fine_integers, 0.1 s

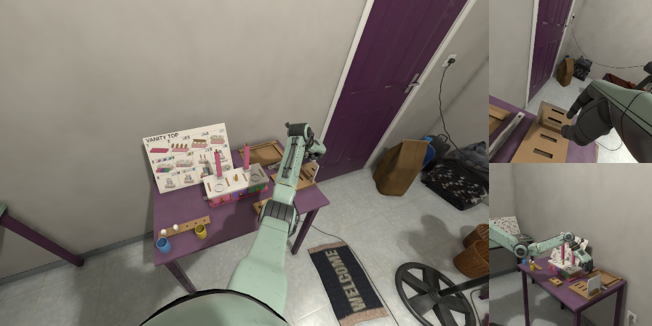R 618 -596 187, 21 -5 -98, -13 -99 3, 7, tips 20 38 149, 21 74 150, 8 52 90, -13 49 80. Base. Head -23 43. Camera 106 -33 805, 67 -29 -69, -40 -92 0
61766,-59611,18708,30767,-1898,3384,673,1968,3753,14872,2112,7426,14995,799,5246,8990,-1331,4863,7984,0,0,0,-4090,7592

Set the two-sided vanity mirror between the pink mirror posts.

62407,-61816,19728,30646,-2014,3669,628,1974,3765,14872,2099,7460,14997,794,5239,8967,-1331,4816,7932,-2,1,0,-4090,7608
